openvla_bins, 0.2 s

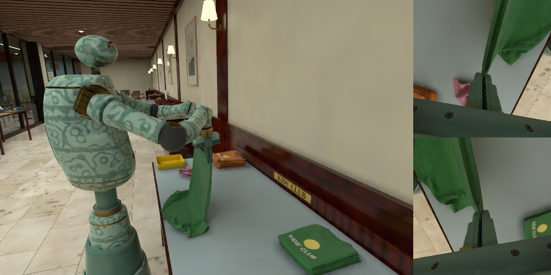R 13 103 1085, 14 96 26, 95 -20 22, 3. L -69 36 1389, 14 95 27, -96 20 -22, 3. Base. Camera 659, -3 -97 -23

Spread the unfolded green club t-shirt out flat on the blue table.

144 141 136 129 129 123 0 145 142 136 130 129 123 13 128 128 128
